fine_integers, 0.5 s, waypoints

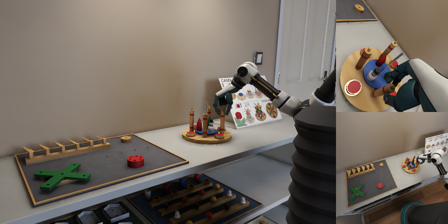R 530 -307 948, -2 1 -100, 100 6 -2, 20, tips 15 29 125, 24 65 125, 6 64 125, -10 40 62, -22 40 55. Base. Camera 33 871 1205, 56 -81 -20, -82 -57 0
53014,-30687,94835,-21358,-22707,42,2038,1487,2914,12453,2407,6459,12514,593,6445,12534,-957,3976,6245,-2180,4018,5529,0,0,0

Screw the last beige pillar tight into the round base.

53088,-30722,94849,-9545,-29699,-299,0,1487,3514,12453,2320,6216,12533,590,6062,12472,-957,3976,6645,-2080,3918,5929,5,15,-3
